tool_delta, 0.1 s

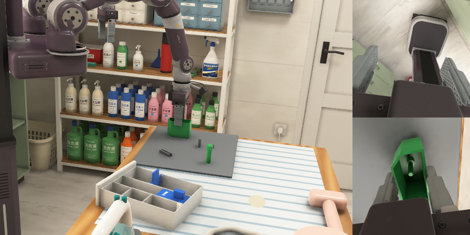R 44 530 1547, 0 100 1, 19 -1 98, 43. L -281 280 1842, 0 100 0, 50 0 -87, 94. Base. Camera 601, 2 32 95, 100 -6 0

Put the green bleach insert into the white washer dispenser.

R500501480500500499490 L500500500500500500500 B500500500
